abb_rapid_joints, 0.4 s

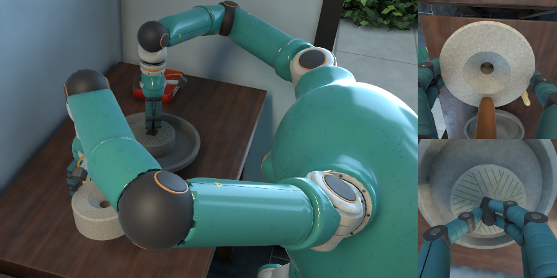R joints 100 71 -56 114 -83 96 139, 472 -186 901, 0 5 -100, -30 95 5, 7, tips 0 -13 145, 12 10 146, -12 12 147. L joints 140 71 -96 104 -63 88 53, 478 175 979, -6 1 -100, 99 -12 -6, 110, tips 0 64 147, 12 -64 147, -12 -63 147. Torso joints 375. Base. Camera 222 827 1660, 8 -79 -61, -99 -15 6
T_ROB_R: MoveAbsJ [99.8,71.0,-55.6,113.6,-82.9,96.2,138.7], vmax, fine, tool0;
T_ROB_R: g_MoveTo 7.0;
T_ROB_R: Set_thumb [0.0,-13.2,144.8];
T_ROB_R: Set_index [11.5,9.7,146.0];
T_ROB_R: Set_middle [-11.5,12.1,146.7];
T_ROB_L: MoveAbsJ [140.0,70.8,-95.9,104.4,-62.7,88.3,52.6], vmax, fine, tool0;
T_ROB_L: g_MoveTo 110.1;
T_ROB_L: Set_thumb [0.0,63.8,146.5];
T_ROB_L: Set_index [11.5,-64.1,147.1];
T_ROB_L: Set_middle [-11.5,-62.7,147.5];
Set_torso [374.8];
Set_base [0.0,0.0,0.0];

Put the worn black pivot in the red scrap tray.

T_ROB_R: MoveAbsJ [101.4,71.1,-54.8,113.0,-81.2,97.8,138.9], vmax, fine, tool0;
T_ROB_R: g_MoveTo 0.0;
T_ROB_R: Set_thumb [0.0,-0.8,139.2];
T_ROB_R: Set_index [11.5,0.2,142.6];
T_ROB_R: Set_middle [-11.5,-0.4,141.8];
T_ROB_L: MoveAbsJ [140.4,70.8,-95.6,104.2,-62.3,88.9,52.6], vmax, fine, tool0;
T_ROB_L: g_MoveTo 95.2;
T_ROB_L: Set_thumb [0.0,24.9,146.2];
T_ROB_L: Set_index [11.5,-33.4,149.0];
T_ROB_L: Set_middle [-11.5,-33.0,149.1];
